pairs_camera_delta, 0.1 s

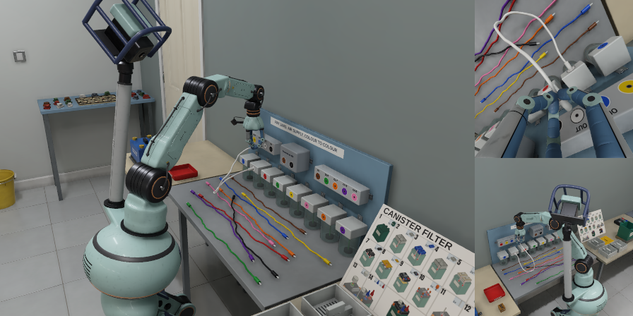R 74 -51 1857, 2 92 38, 66 -30 69, 0, tips 0 -1 145, 11 9 144, -7 3 142. Base. Camera 871, 0 -93 -37

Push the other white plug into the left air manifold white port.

position x=+4 y=-3 z=+2 rotation rx=+0.2 ry=-0.2 rz=-0.4 grip=+55 thumb thumb_x=+0 thumb_y=+36 thumb_z=-36 index index_x=-40 index_y=-26 index_z=-48 middle middle_x=+39 middle_y=-21 middle_z=-45 | base forward=+0 left=+0 turn_left=+0.0
